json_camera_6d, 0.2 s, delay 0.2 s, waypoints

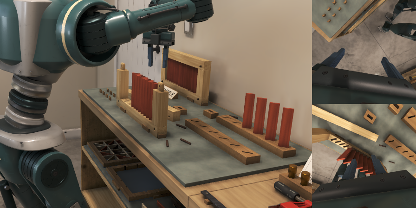R 6 -150 1445, -4 96 27, 94 13 -32, 45. L -417 -262 1627, -4 96 27, -44 23 -87, 110. Base. Camera 484, 4 -96 -27
{"right": {"position": [0.006, -0.150, 1.445], "rotation": [0.342, -0.242, 0.908, 0.939, 0.134, -0.318], "gripper": 0.045}, "left": {"position": [-0.417, -0.262, 1.627], "rotation": [0.895, 0.155, -0.418, -0.444, 0.228, -0.866], "gripper": 0.110}, "base": [0.000, 0.000, 0.000]}

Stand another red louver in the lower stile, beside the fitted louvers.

{"right": {"position": [0.096, -0.135, 1.407], "rotation": [0.345, -0.242, 0.907, 0.937, 0.135, -0.321], "gripper": 0.045}, "left": {"position": [-0.418, -0.263, 1.627], "rotation": [0.891, 0.159, -0.426, -0.453, 0.227, -0.862], "gripper": 0.110}, "base": [0.000, 0.000, 0.000]}
